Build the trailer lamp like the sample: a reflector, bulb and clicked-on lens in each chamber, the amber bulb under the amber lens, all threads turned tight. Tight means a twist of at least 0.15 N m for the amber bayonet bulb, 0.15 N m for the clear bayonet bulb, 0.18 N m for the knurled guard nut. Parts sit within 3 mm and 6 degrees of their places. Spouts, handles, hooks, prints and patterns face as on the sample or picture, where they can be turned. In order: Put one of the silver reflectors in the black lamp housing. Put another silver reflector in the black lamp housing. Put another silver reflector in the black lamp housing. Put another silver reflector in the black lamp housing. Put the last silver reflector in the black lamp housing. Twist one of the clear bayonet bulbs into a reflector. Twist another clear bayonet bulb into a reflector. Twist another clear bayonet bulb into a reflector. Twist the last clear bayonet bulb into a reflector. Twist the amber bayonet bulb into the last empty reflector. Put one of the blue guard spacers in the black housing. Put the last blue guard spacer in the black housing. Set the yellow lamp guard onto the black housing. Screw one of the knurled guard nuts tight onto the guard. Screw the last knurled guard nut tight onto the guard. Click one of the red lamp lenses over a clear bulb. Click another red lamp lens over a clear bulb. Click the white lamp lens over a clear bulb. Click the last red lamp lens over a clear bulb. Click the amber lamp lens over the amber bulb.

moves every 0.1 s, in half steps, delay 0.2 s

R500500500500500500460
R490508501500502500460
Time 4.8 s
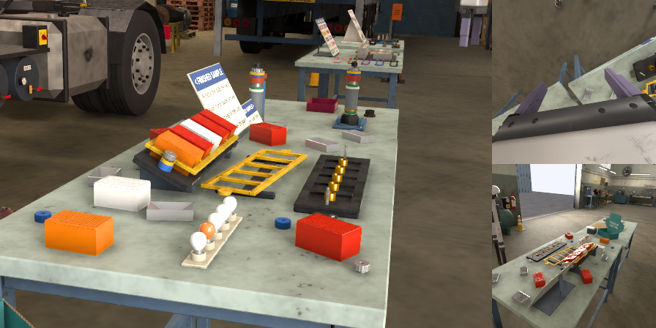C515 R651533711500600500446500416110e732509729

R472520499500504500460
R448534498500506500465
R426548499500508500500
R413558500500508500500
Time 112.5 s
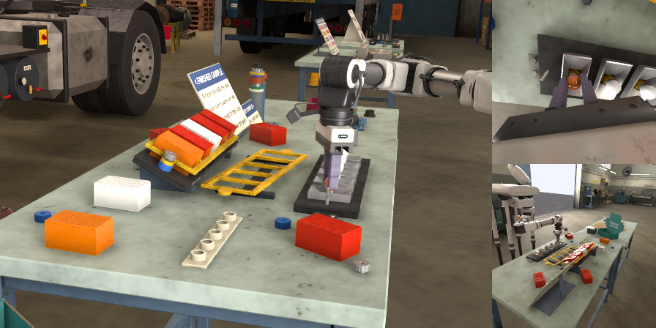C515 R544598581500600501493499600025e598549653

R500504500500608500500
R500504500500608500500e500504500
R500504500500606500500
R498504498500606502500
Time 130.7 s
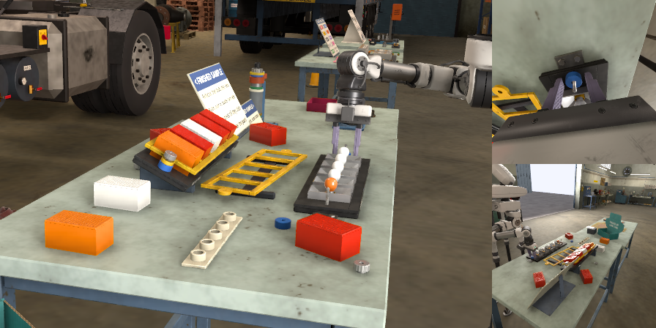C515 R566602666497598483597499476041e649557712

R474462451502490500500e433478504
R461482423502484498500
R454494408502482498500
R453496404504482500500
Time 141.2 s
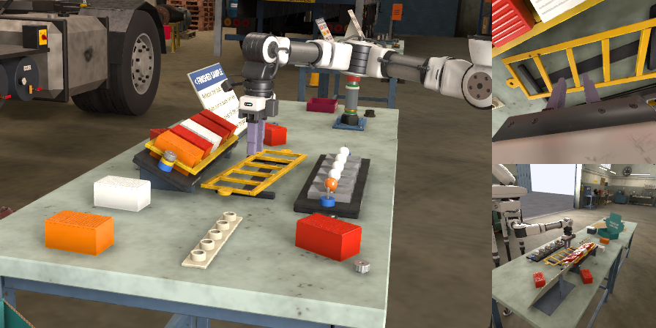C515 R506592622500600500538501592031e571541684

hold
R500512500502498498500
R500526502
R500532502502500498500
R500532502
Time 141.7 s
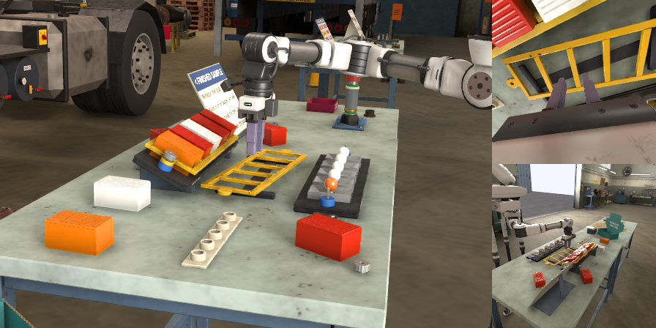C515 R506593622500600500538500593031e571542684

R500532500
R502532500
R500528500
R500522500
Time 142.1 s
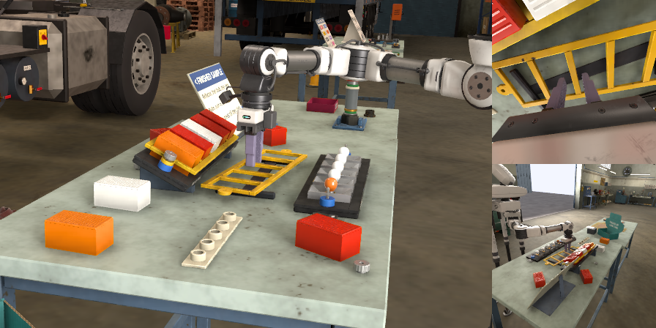C515 R506600622501600501538499593031e570545684

R500514500
hold
hold
R500500500500500500477
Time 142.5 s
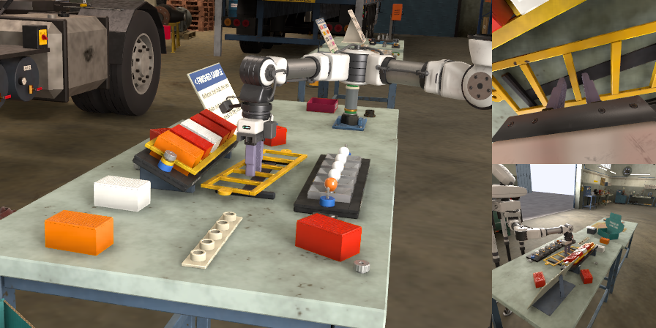C515 R506605622501600501538499593031e570547684

hold
hold
hold
hold
hold
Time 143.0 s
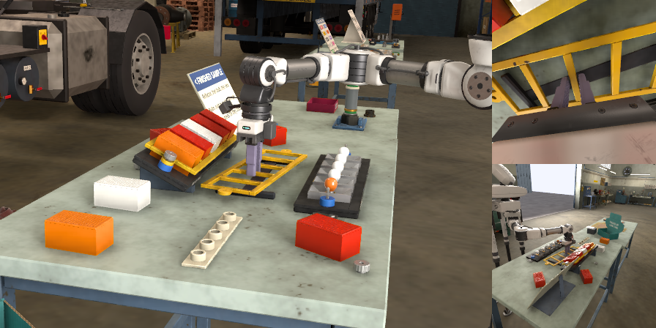C515 R506605622501600501538499593013e570547684

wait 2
R500484500
R506468499
R527460493500498500500
R552458486500494500500
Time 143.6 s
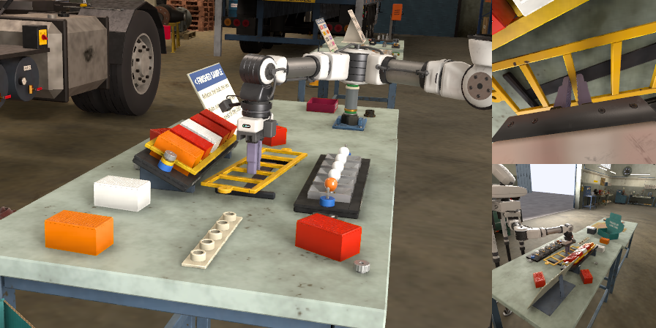C515 R506604622501600501538499593012e571546684

R573462478500492500500e522488521
R583468476500492500500e522492521
R588472474500492498500
R588472474500494498500
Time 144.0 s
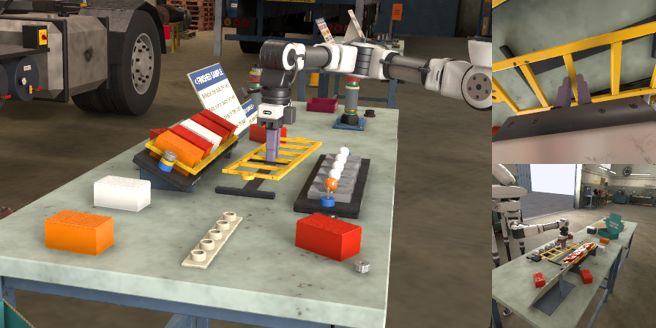C515 R516596619500600501535499594012e574543687

R590478474500494498500
R588482474500492500500
R579494477500490500500
R565506481500492498500
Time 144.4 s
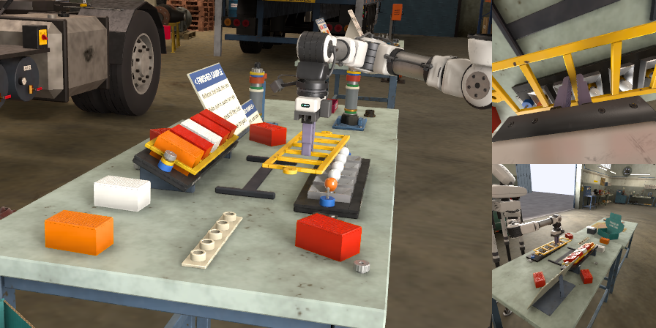C515 R537589613500600501529499596012e578540691

R548512485500494498500e502516504
R531512490e500512502
R515506496
R504502498500498500500
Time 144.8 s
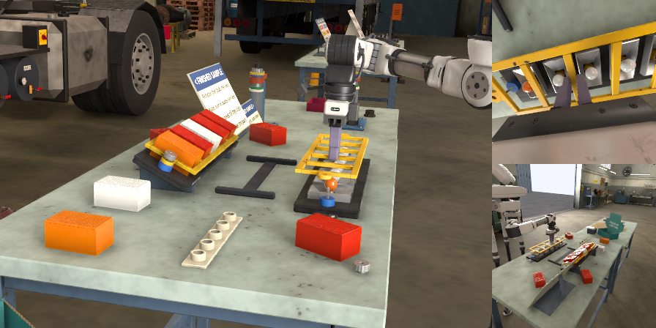C515 R550591609500600500524500597012e580540693

hold
hold
R500506500
R500512502502500500500
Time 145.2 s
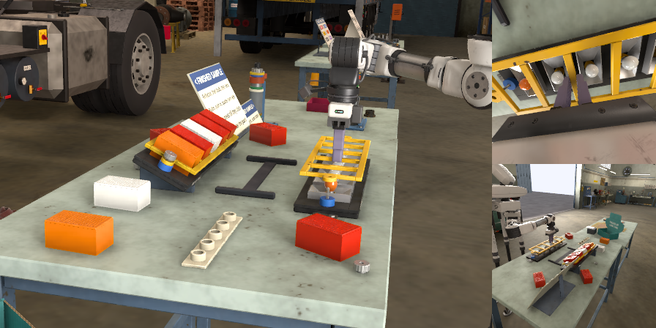C515 R551591608500600500523500597012e580541693

R500516502
R500516500
R500518500
R500520500
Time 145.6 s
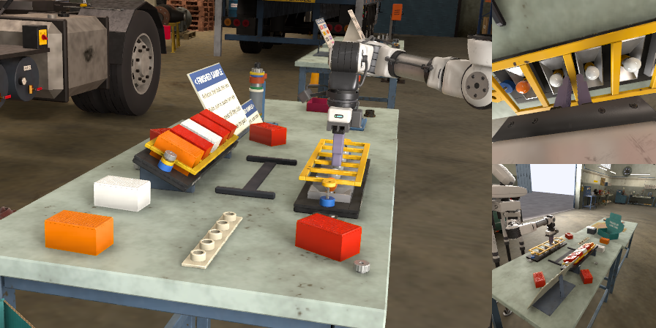C515 R551594608500600501523499597012e580542693

R500522500
R500522500
R500514500
R500506500500500500512
